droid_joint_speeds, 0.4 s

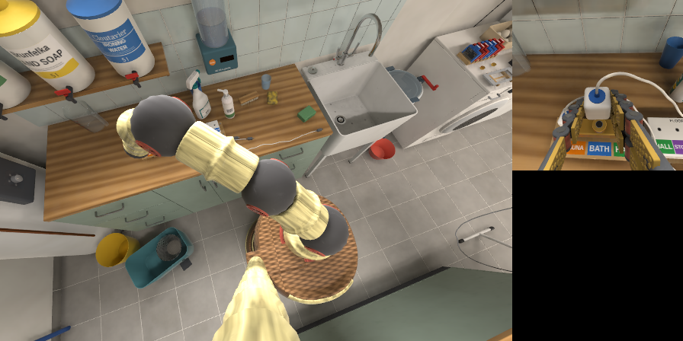R joints -53 48 12 84 -101 30 -47, 643 577 184, 75 17 -64, 20 -98 -2, 37. Torso joints 412. Camera 33 190 977, 35 -8 -93, -20 -98 1

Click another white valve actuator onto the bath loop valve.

[0.00, 0.01, 0.04, -0.01, -0.12, 0.01, 0.09, 0.79, 0.000]
